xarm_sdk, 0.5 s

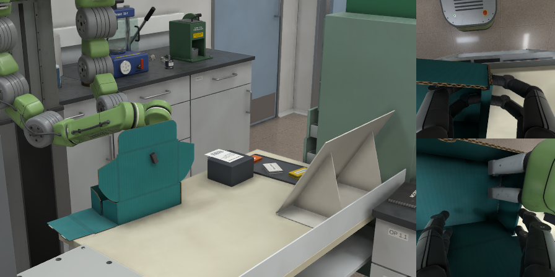R 538 35 887, 7 32 -95, 8 94 32, 125, tips 18 -74 147, 18 67 149, -18 65 150, -18 -74 146. L 471 111 833, 0 -1 -100, 10 100 -1, 7, tips 19 11 129, 18 -11 130, -18 -13 131, -18 11 127. Base. Camera 1729 -1087 1607, -62 71 -33, 75 66 0
right.set_servo_cartesian([537.5, 35.4, 886.8, 161.2, 2.6, 174.6])
right.set_gripper_position(843)
right.move_thumb(18.4, -73.7, 146.9)
right.move_index(18.4, 67.4, 148.8)
right.move_middle(-18.4, 64.9, 149.8)
right.move_ring(-18.4, -74.2, 146.4)
left.set_servo_cartesian([471.4, 111.2, 833.0, -179.6, 0.1, 174.3])
left.set_gripper_position(44)
left.move_thumb(18.8, 11.3, 129.5)
left.move_index(18.4, -11.3, 130.3)
left.move_middle(-18.4, -12.6, 130.9)
left.move_ring(-18.4, 10.6, 127.4)
base.move(0.0, 0.0, 0.0)

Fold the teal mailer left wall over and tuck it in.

right.set_servo_cartesian([535.5, 30.4, 882.2, 165.4, 1.9, 174.5])
right.set_gripper_position(683)
right.move_thumb(18.4, -73.2, 146.5)
right.move_index(18.4, 39.3, 153.5)
right.move_middle(-18.4, 42.1, 153.2)
right.move_ring(-18.4, -74.1, 146.5)
left.set_servo_cartesian([472.2, 112.9, 833.1, -179.9, 0.1, 174.4])
left.set_gripper_position(0)
left.move_thumb(18.7, 10.0, 128.0)
left.move_index(18.4, -8.4, 128.6)
left.move_middle(-18.4, -7.4, 128.6)
left.move_ring(-18.4, 11.2, 128.8)
base.move(-0.1, -0.2, 0.0)
